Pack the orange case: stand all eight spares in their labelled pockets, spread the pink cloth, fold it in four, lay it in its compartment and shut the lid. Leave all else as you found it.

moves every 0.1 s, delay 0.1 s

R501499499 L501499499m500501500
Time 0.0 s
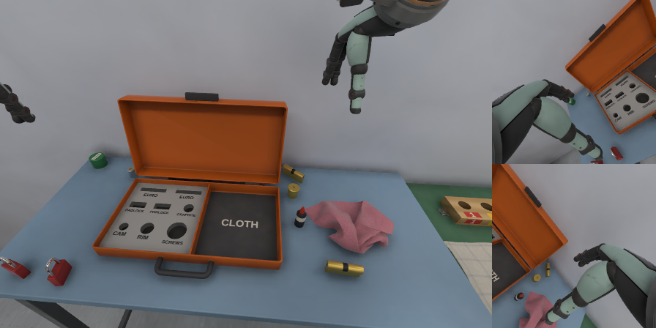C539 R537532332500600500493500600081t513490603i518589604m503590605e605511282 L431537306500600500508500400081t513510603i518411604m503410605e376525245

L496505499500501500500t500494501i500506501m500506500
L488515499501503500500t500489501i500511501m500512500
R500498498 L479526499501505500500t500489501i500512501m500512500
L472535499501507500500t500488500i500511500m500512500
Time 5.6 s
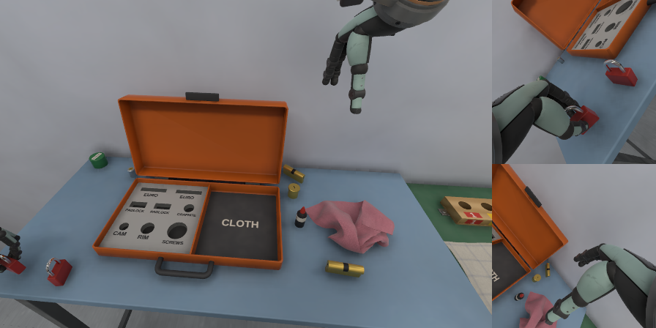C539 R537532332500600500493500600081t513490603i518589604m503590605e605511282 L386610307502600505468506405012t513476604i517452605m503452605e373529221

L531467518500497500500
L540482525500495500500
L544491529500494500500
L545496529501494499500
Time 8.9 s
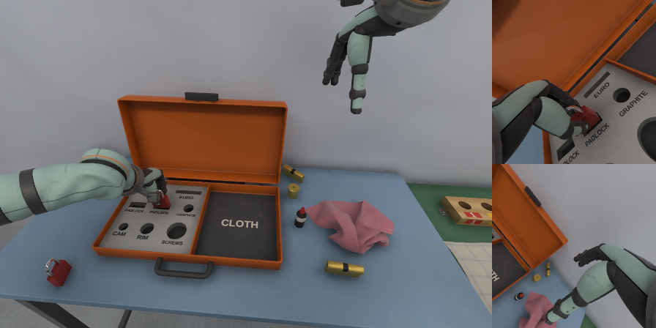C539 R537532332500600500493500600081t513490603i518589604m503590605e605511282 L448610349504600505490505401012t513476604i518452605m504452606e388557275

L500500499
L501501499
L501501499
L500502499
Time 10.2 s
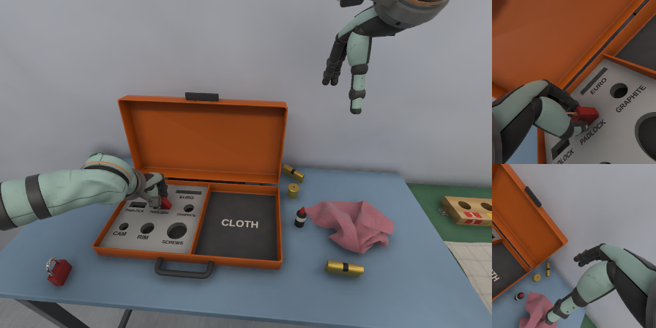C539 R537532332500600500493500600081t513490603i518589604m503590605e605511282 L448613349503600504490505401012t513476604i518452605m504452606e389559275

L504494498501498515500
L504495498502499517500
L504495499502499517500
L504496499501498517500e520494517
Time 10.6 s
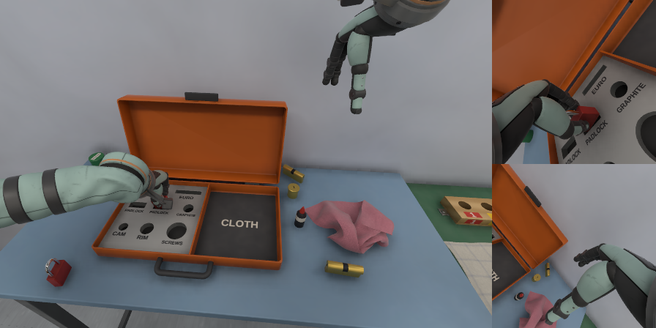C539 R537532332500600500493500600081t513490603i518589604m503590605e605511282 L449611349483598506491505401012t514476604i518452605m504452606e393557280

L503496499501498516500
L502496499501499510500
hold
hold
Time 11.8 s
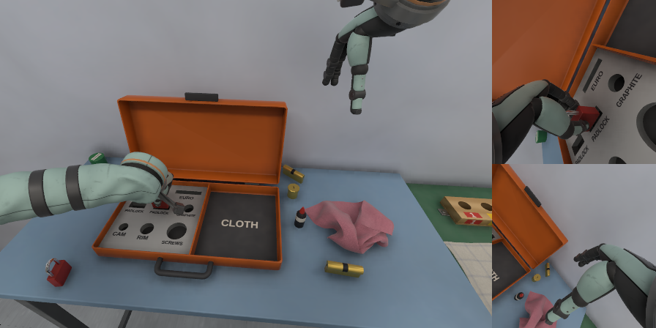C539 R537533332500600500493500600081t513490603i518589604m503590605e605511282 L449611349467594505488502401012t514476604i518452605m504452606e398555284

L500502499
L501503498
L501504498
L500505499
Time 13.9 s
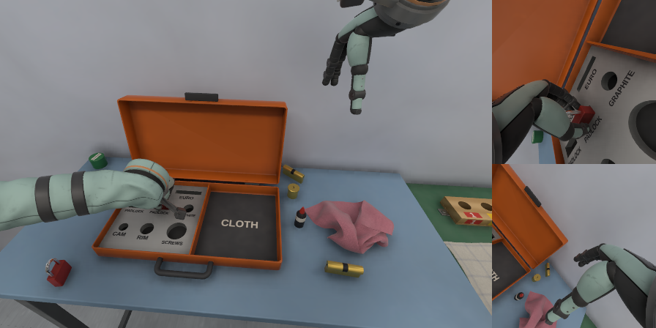C539 R537533332500600500493500600081t513490603i518589604m503590605e605511282 L449613348467594505488502401025t513480605i518442606m504442606e398557284

L481460495501496492500t500510500i500490500m499490500
L471460493501494490500t500515500i500485500m500485500
L463466491500494488500t500514500i500486500m500486500
L458470489501494488500
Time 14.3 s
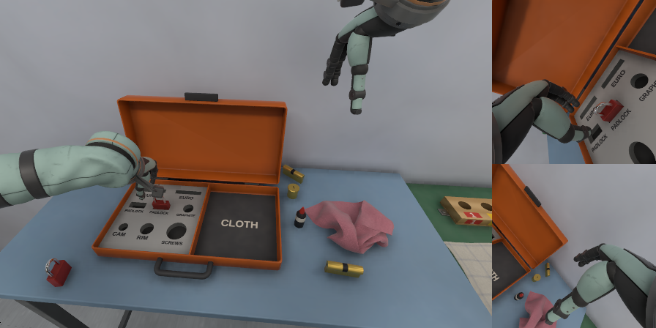C539 R537533332500600500493500600081t513490603i518589604m503590605e605511282 L441598347477597505495504400042t513487605i518433606m503433606e389548277

L457472489501494488500
L462475491501494489500
L470480493500495492500
L481486495500497495500
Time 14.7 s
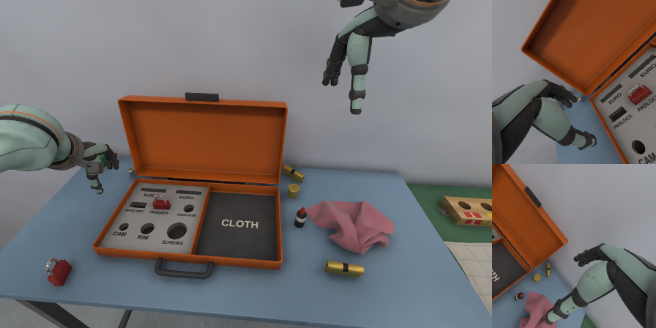C539 R537533332500600500493500600081t513490603i518589604m503590605e605511282 L424587343495600505504506400060t513496605i518424606m503424606e378542260

L492493497
hold
L501499499500500500500
hold
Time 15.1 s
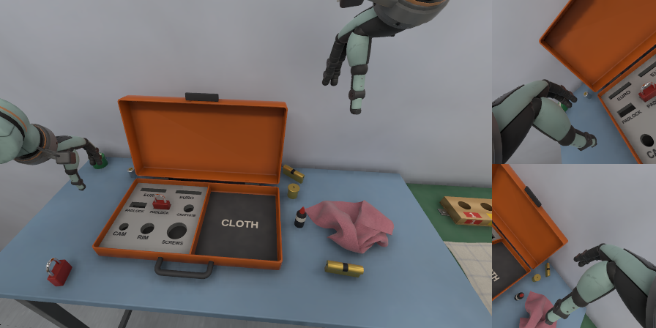C539 R537533332500600500493500600081t513490603i518589604m503590605e605511282 L419583342500600505507506400060t512497605i518424606m503424606e376540255

hold
hold
hold
L501499499
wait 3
R500499499
R497501498499499503500
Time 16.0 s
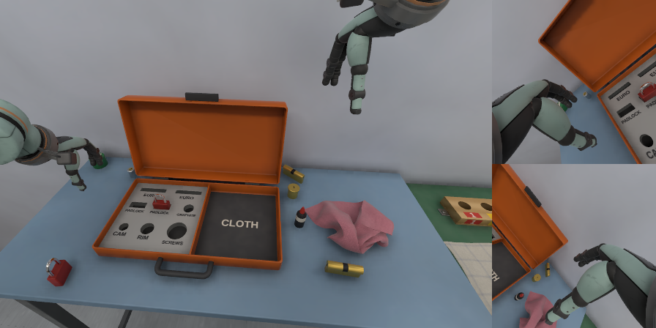C539 R537533332500600500493500600081t513490603i518589604m503590605e605511282 L419583341500600505507505400060t512497605i518424606m503424606e376540255

R491503496497499507500
R484506495495498512500e500509506
R477508492493497517500e502512506
R472508488489498522500e503516508 Le501497502
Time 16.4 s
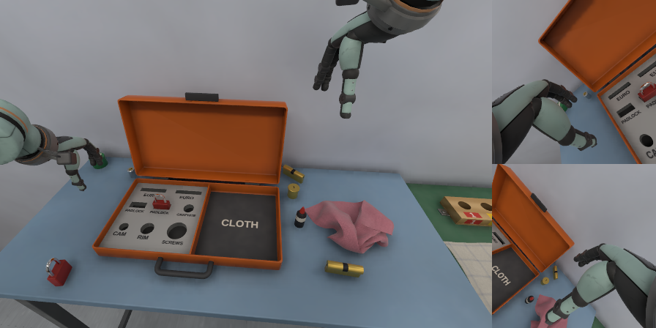C539 R532534331490599495490504599081t513490603i518589604m503590605e605514284 L419583341500600505507505400060t512497605i518424606m503424606e376540255

R467506484485499528500e504520509
R463501480481500534500e505524509
R462493476475501539500e505527509
R464481475468503544500e507531508 L501498499
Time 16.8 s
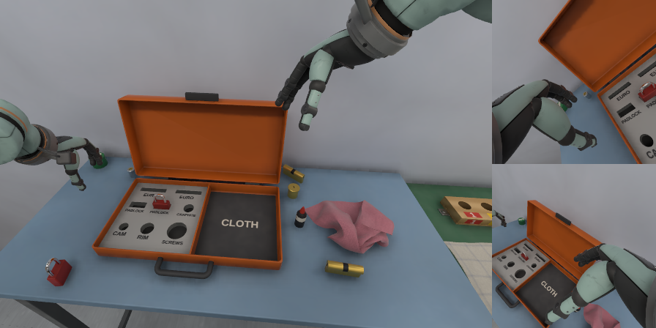C539 R516537324452584475484520597081t513490603i518589604m503590605e607521287 L419583341500600505507505400060t512497605i518424606m503424606e376539255

R471468478461506548500e509535505
R483457484453508551500e511540503
R499447495445509553500e512542500
R517442510438509554500
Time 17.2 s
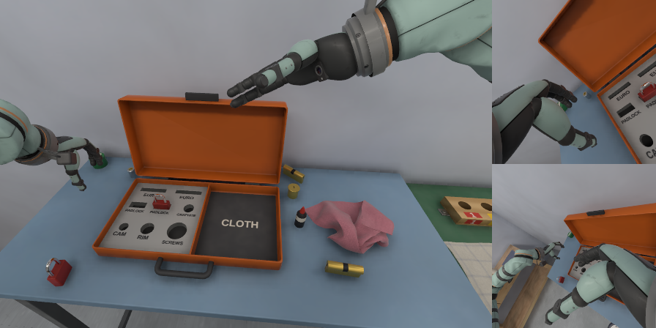C539 R502522314413512452465554576081t513490603i518589604m503590605e611536289 L419584341500600505507505400060t512497605i518424606m503424606e376539255

R537447528433509554500
R557459544429507555500
R573479555428505557500
R583504561428505558500
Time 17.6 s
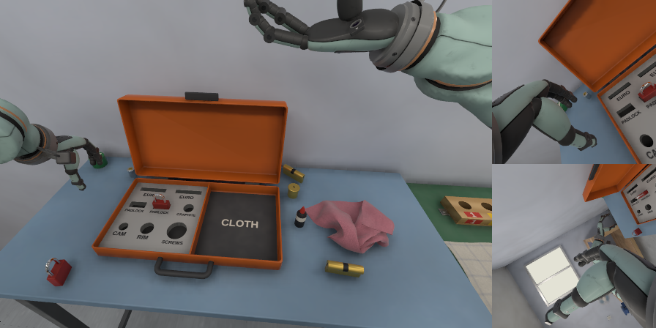C539 R518497327441419504421558520081t513490603i518589604m503590605e617553285 L419583341500600506507506400060t512497605i518424606m503424606e376539255

R589530559429504558500
R589554550432505559500
R584572535436507558500
R574583518441510555500e509532469
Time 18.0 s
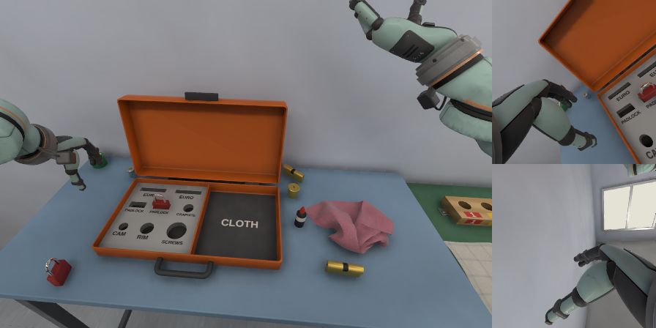C539 R557510355509453588402482501081t513490603i518589604m503590605e624569274 L419583341500600506507506400060t512497605i518424606m503424606e376539255

R564587501446513551500e507528469
R554586485450515547500e507522468
R544580472455517541500e507516468
R536571464460518534500e506512469
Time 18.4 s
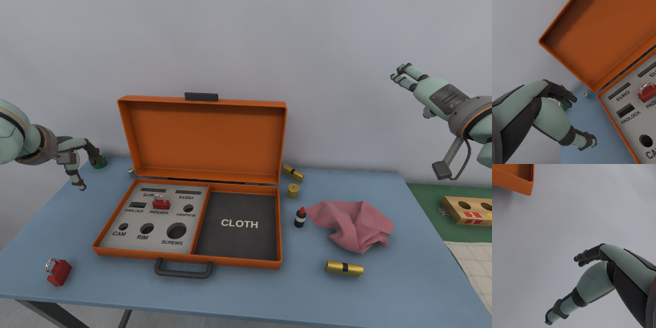C539 R586550358525547585441438552081t513490603i518589604m503590605e628580259 L419583341500600505507505400060t512497605i518424606m503424606e376539255

R529560461465517527500e505507473
R523550460469516521500e505504476
R518540462473515516500e504503480
R514529466478513512500e504499483
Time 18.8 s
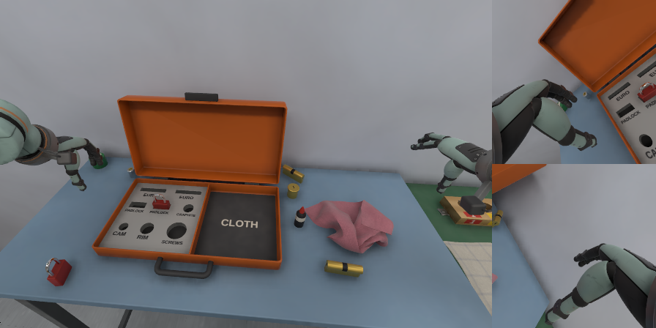C539 R599579341510590542483460590081t513490603i518589604m503590605e630585246 L419583342500600505507505400060t512497605i518424606m503424606e376539256

R511521472484510509500e503498486
R507513480489507506500e502498491
R504506488493504503500e501498497
R502502494
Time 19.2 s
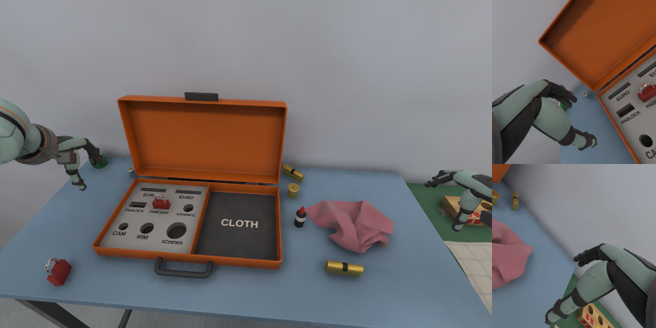C539 R604590328501599517502483599081t513490603i518589604m503590605e632586239 L419583342500600505507505400060t512497605i518424606m503424606e376539256

R500500498
hold
hold
hold
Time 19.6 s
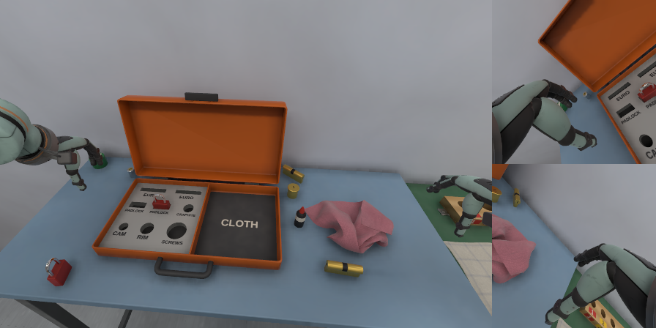C539 R604591327500599514503486599081t513490603i518589604m503590605e632585239 L419583342500600505507505400060t512497605i518424606m503424606e376539256

hold
R500497498
hold
R499498498
hold
R500498499
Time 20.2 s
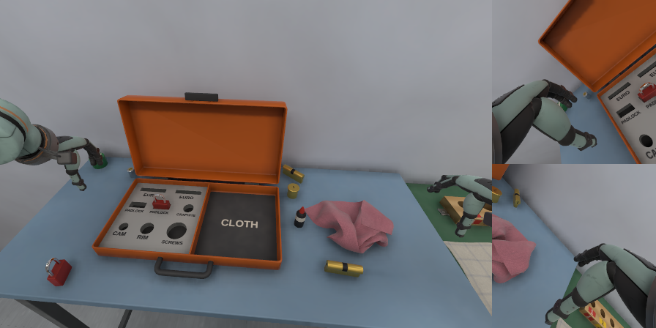C539 R604591327500599514503486599081t513490603i518589604m503590605e632585239 L419583342500600505507505400060t512497605i518424606m503424606e376539256

hold
B500502499
B500511497
B501523493
B502535489
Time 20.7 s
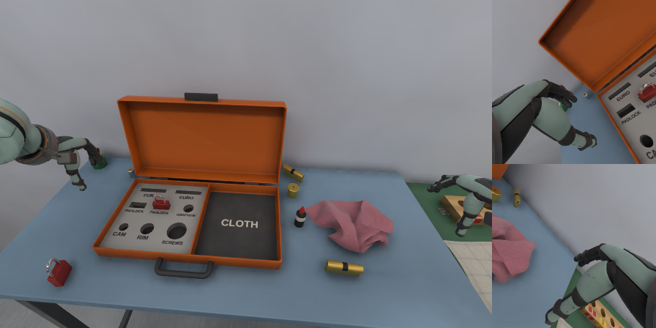C539 R604591327500599514503486599081t513490603i518589604m503590605e630585238 L419583342499600505507505400060t513497605i518424606m503424606e374539255

B503546486
B503554483
B503559481
B503562481
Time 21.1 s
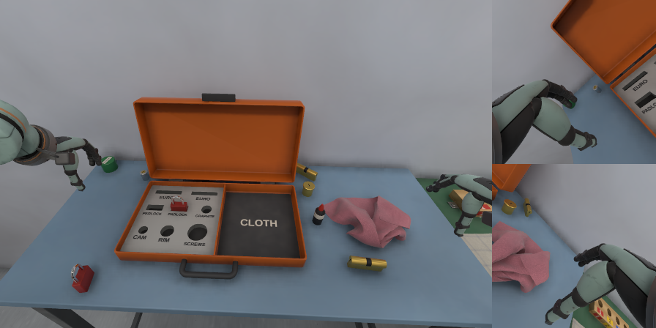C539 R604591327500599514503486599081t513490603i518589604m503590605e631585239 L418583342500600505507505400060t513497605i518424606m503424606e375539255

B504561481
B504558482
B503553484
B502545486
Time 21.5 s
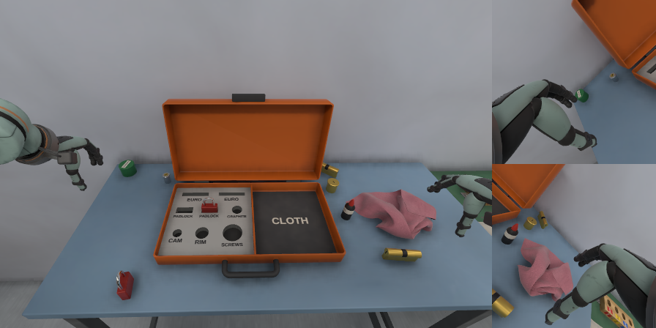C539 R604590327501599514503486599081t513490603i518589604m503590605e632585239 L419583342500600506507506400060t513497605i518424606m503424606e377539256

B501534489
B501522493
B501509497
hold
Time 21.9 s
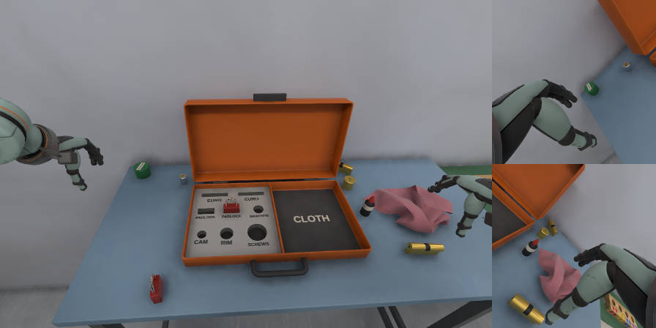C539 R605590327501599514503486599081t513490603i518589604m503590605e634585239 L420584342500600506507506400060t513497605i518424606m503424606e378539256

hold
hold
hold
hold
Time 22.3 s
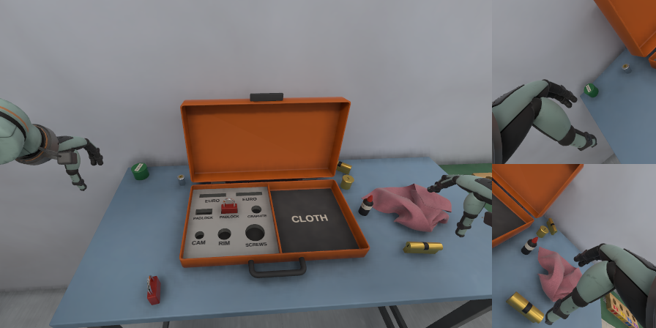C539 R604591327500599514503486599081t513490603i518589604m503590605e631585238 L419583342499600505507505400060t513497605i518424606m503424606e375539255

hold
hold
hold
R500508496t500505501i500495501m500495500
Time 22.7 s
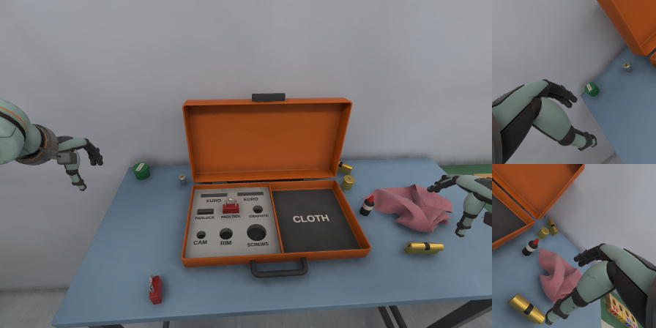C539 R604591327501599514503486599081t513490603i518589604m503590605e632585239 L419583342500600505507505400060t513497605i518424606m503424606e376539256

R499517492t500510501i500490501m500489500
R498525489500499500500t500511501i500488501m500488500
R498529489t500513500i500488500m500488500
R499526492t500512500i500489500m500488500e488522487
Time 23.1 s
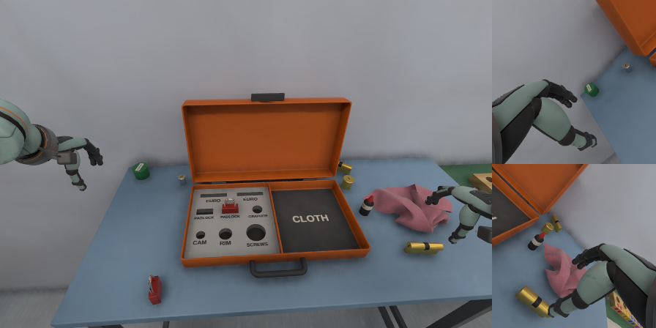C539 R604598324500599514502486599069t513498605i518579606m503580605e630591234 L419583342500600505507505400060t513497605i518424606m503424606e376539256

R500519495t500511500i500489500m500488500e490517492
R500509498t500502500i500499500m500498500
R500502499t500512499i500493499m500497499
Rt500501500i500498500m500498500
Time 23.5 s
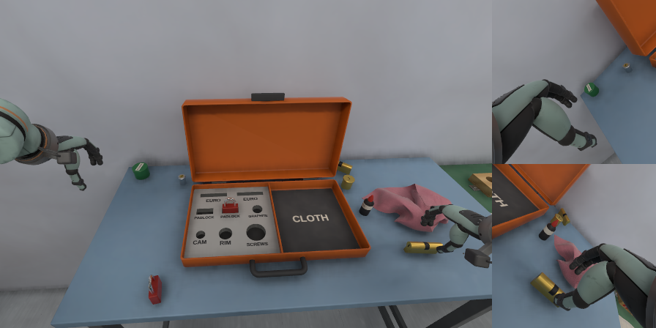C539 R604607322500599514502486599046t513510605i518568606m504568605e626597230 L419583342500600505507505400060t513497605i518424606m503424606e376539256

Rt500504500i500495500m500495500
Rt500501500m500495500
Rt501514497i500491498
R500502499t500499500i500499500m500499500
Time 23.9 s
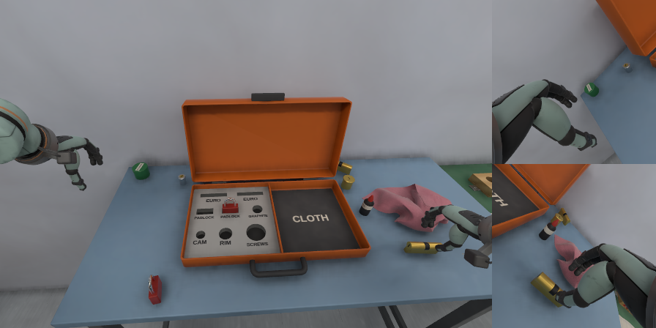C539 R604607322500599514502486599038t513514604i518564605m504565605e626597230 L419583342500600506507506400060t513497605i518424606m503424606e376539256

R499511498500499500500t500499500
R499519498
R500520499
R500516499
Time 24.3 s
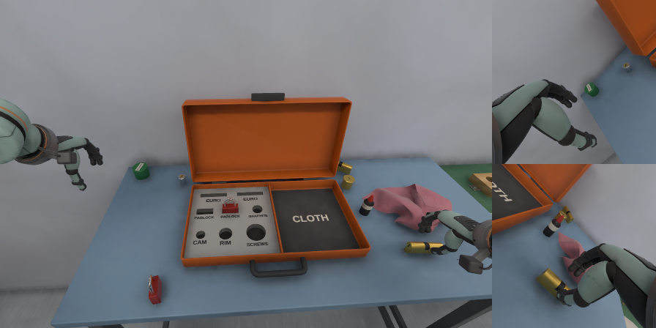C539 R604612322500599514501486599034t513516604i518563605m504564605e624600228 L419583342500600505507505400060t513497605i518424606m503424606e376539256

R500508499
hold
hold
Rt500503500i500496500m500496500
Rt500504500i500495500m500495500
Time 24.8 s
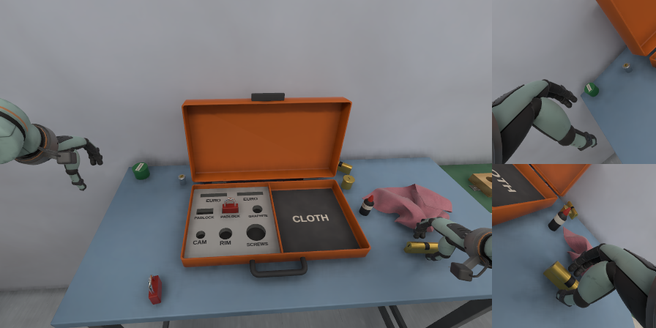C539 R604617322500599514501486599035t513516604i518563605m504564605e622603226 L419583342500600505507505400060t513497605i518424606m503424606e376539256

Ri500495500
Rt500504500i500494500m500495500
Ri500495500m500495500
Rt500503500i500494500m500495500
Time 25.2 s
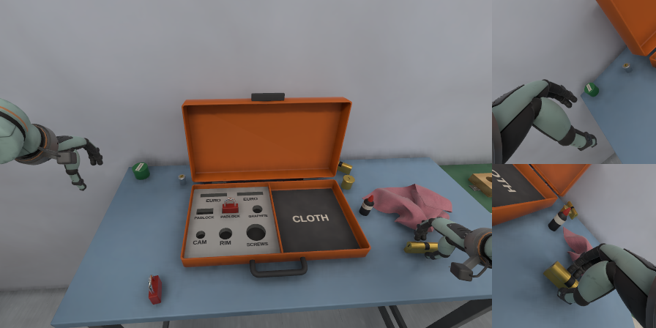C539 R604617322500599514501486599026t513520604i518557605m504558605e622603226 L419583342500600505507505400060t513497605i518424606m503424606e376539256

Rt500503500i500494500m500495500
Rt500503500i500494500m500495500
Rt500504500i500494500m500495500
Ri500494500m500495500
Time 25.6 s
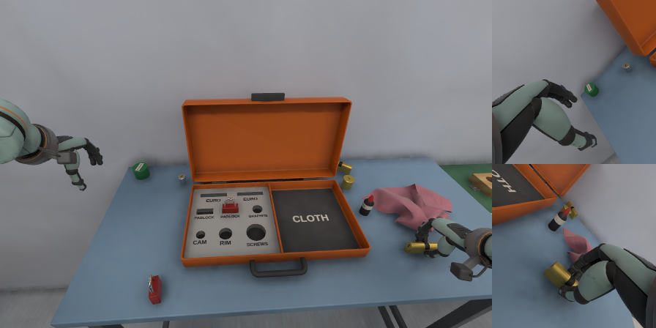C539 R604617322500599514501486599016t513523604i518550606m504552605e622603226 L419583342500600505507505400060t513497605i518424606m503424606e376539256

Rt500499500i500499499m500495500
Rm500495500
Rt500505499i500495498m500500499
Rt500511498i499492498m500500499
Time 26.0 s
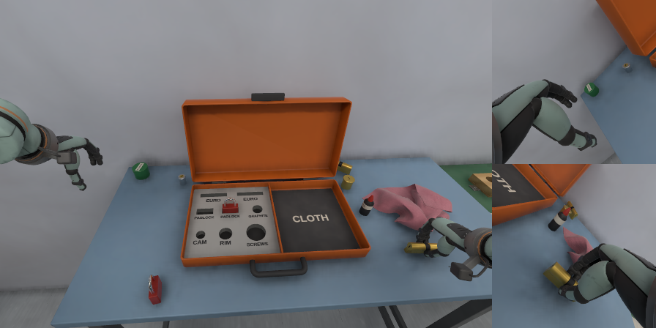C539 R604617322500599514501486599013t513523605i518548606m504548606e622603226 L419583342500600505507505400060t513497605i518424606m503424606e376539256

Rt501515496i499490497m500499498
Ri499490497m500497498
R500494499m500496498
R500481499
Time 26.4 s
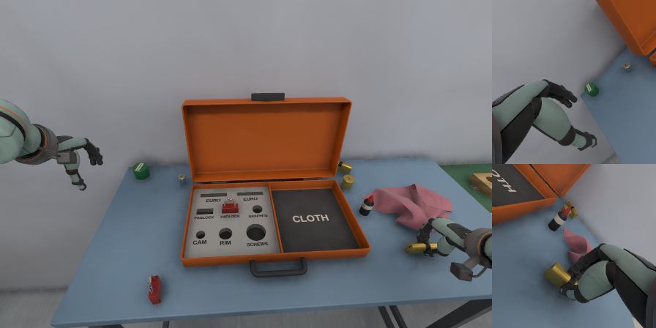C539 R604617322500599514501486599010t513525604i517547606m503548605e622603226 L419583342500600505507505400060t513497605i518424606m503424606e376539256

R499467499i500490496e512484512
R496455500e517475517
R490450502e519468522
R477456506
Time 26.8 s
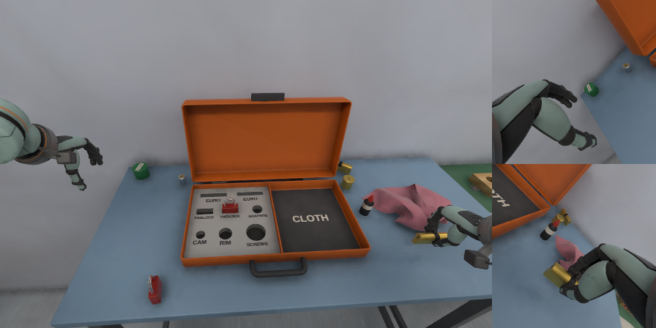C539 R603604322500599514501486599009t513525604i518546606m503548605e627596231 L419583342500600505507506400060t513497605i518424606m503424606e376539256

R465468510501499500500
R455482512
R450493513502499500500e496487542
R449497514502498500500e489496546
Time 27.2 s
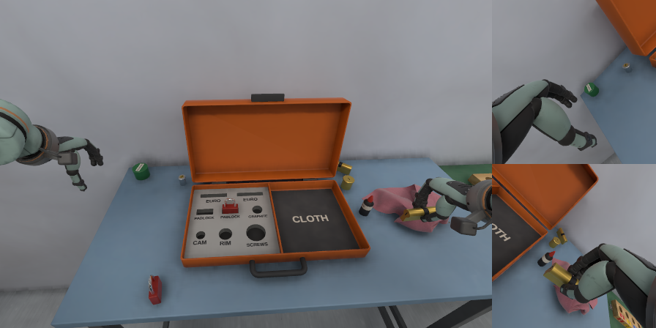C539 R589591327501599515501485599008t512526604i519545605m503547604e632582245 L419584342500600505507505400060t513497605i518424606m503424606e376539256

R448498514e483500549
R448498514501498501500e476504550
R448498515502498501500
R448499514t503512497i498491497m500498500
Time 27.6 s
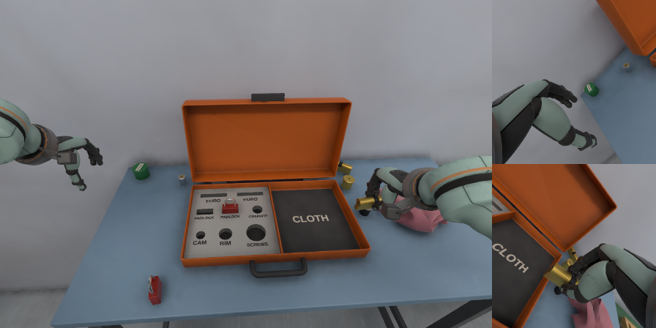C539 R567591333501599516499484599008t512526604i519545605m503547604e625581266 L419583342500600505507506400060t513497605i518424606m503424606e376539255

R447498514502499501500
R447498514502498501500e457510540
R448498514e454510535
R448498514502498501500
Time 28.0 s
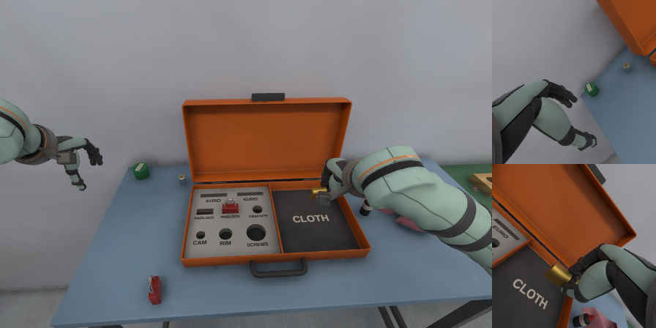C539 R544590339500598519498481598008t513526604i518545606m503547605e609583284 L419583341500600505507505400060t513497605i518424606m503424606e376539255

R448498513
R448499513502498500500
R448499513
R448498514502498501500
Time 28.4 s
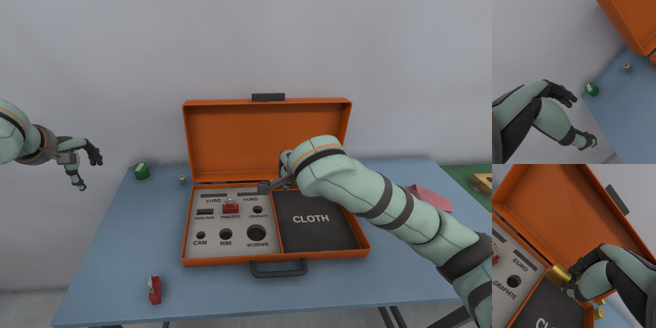C539 R522591346500598521496480598008t513526604i518545606m503547605e588584297 L419583341500600505507505400060t513497605i518424606m503424606e376539255

R448498514
R449499513
R450502512502498501500t503511497i499489495
R456508511
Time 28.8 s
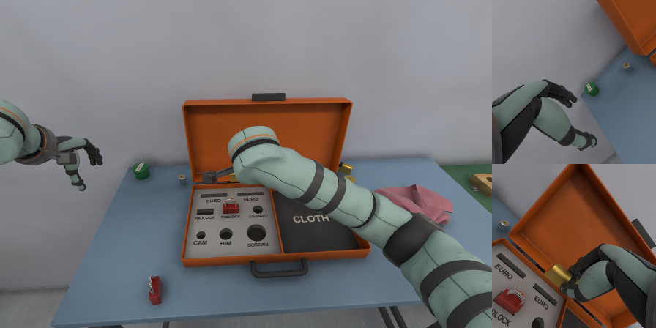C539 R499591353500598522495478598007t513526604i518545606m503547605e568582303 L419583341500600505507505400060t513497605i518424606m503424606e377539255

R464513509502498501500
R476517506e482498500
R486521502e490502498
R492523500e495506497
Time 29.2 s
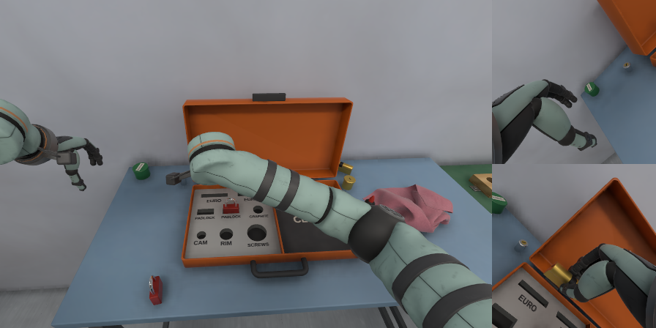C539 R484596357499597524493476597007t514526604i518544605m503547605e556580304 L419583341500600505507505400060t513497605i518424606m503424606e377539255

R496523499
R499523499
R501519499
R501509499
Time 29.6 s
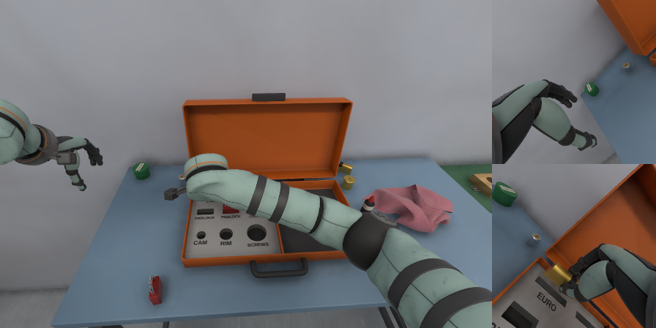C539 R481607358498597524493476597007t514526604i517544605m503547605e554583302 L419583341500600505507505400060t513497605i518424606m503424606e377539255

hold
hold
Rt501511497
hold
R502498499
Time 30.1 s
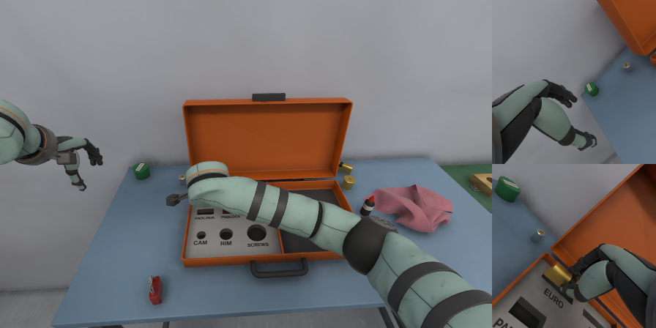C539 R481610358498597524493476597007t513526604i517544605m503547605e554584301 L419583341500600506507505400060t513497605i518424606m503424606e377539255

R503498499
hold
hold
R502500500497504502500
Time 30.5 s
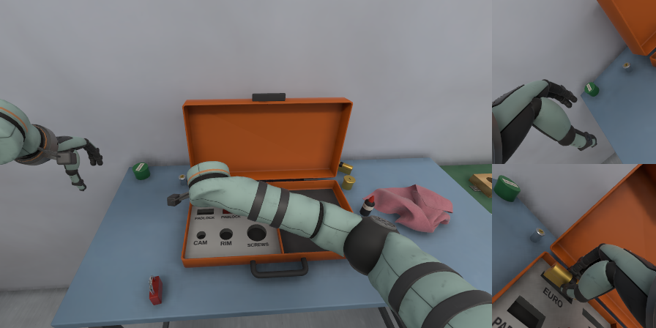C539 R481610358498597524493476597007t513526604i517544605m503547605e555584301 L419583341500600505507505400060t513497605i518424606m503424606e377539255

R502502502494507503500
R501501501496505502500
hold
R502499499
